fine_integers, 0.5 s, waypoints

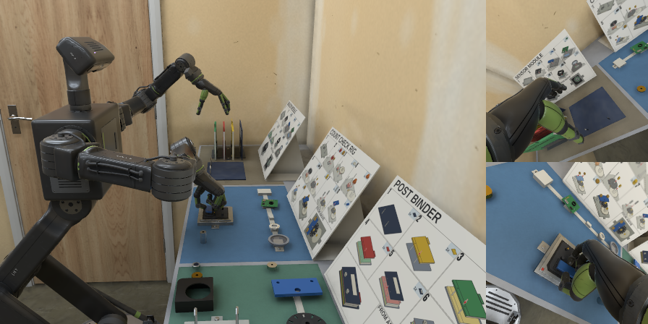R 403 -47 23, -16 -6 -99, 99 1 -16, 7, tips 17 31 106, 18 62 108, 6 45 63, -10 43 56, -22 42 51. L 412 384 264, 1 0 -100, -100 0 -1, 96, tips 15 12 123, 21 -106 124, 4 -106 125, -13 -107 122, -28 -104 102. Base. Camera 446 -1166 565, 6 95 -32, 100 -6 1
40276,-4676,2330,-21549,-21811,2375,734,1724,3107,10642,1785,6191,10767,607,4490,6287,-1034,4303,5611,-2201,4162,5116,41227,38396,26423,-22164,22159,-120,9600,1509,1200,12309,2108,-10565,12424,400,-10618,12530,-1252,-10691,12153,-2812,-10436,10222,0,0,0

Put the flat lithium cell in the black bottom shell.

40522,-4348,1754,-21764,-22044,1415,0,1678,3511,10429,1883,5496,10386,608,4492,6278,-1068,4258,5561,-2142,4095,5132,41221,38397,26422,-22167,22158,-127,9600,1509,1200,12309,2108,-10564,12424,400,-10618,12530,-1252,-10692,12153,-2812,-10436,10222,3,1,2
